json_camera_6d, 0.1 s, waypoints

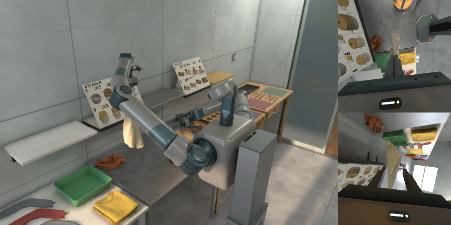R -39 101 1737, -91 36 -21, 35 38 -86, 60. L -245 -58 1574, -2 92 40, 77 27 -58, 2. Base. Camera 1126, 1 -92 -40
{"right": {"position": [-0.039, 0.101, 1.737], "rotation": [0.225, 0.853, 0.471, 0.346, 0.382, -0.857], "gripper": 0.060}, "left": {"position": [-0.245, -0.058, 1.574], "rotation": [0.643, -0.295, 0.707, 0.766, 0.272, -0.582], "gripper": 0.002}, "base": [0.000, 0.000, 0.000]}

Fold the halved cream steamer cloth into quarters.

{"right": {"position": [-0.040, 0.101, 1.737], "rotation": [0.234, 0.854, 0.464, 0.344, 0.374, -0.861], "gripper": 0.060}, "left": {"position": [-0.246, -0.059, 1.574], "rotation": [0.637, -0.304, 0.708, 0.771, 0.269, -0.577], "gripper": 0.000}, "base": [0.001, -0.001, 0.000]}
